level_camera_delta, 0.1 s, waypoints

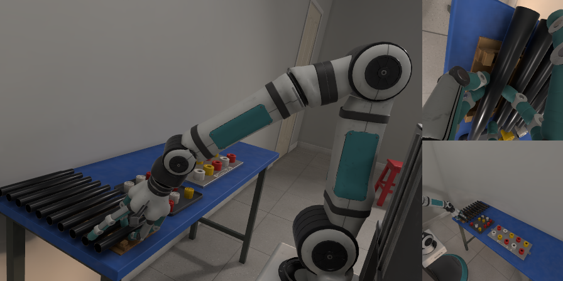R -125 441 676, -37 91 19, -38 -34 86, 66, tips 0 -18 146, 97 -32 140, 12 17 148, -50 68 147, -17 -7 147. Base. Camera 475, 4 26 96, 99 -17 0

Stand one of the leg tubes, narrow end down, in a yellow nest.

R502481508500500500486t500504498i500500500m490487492r500500500l506503497 B500500501
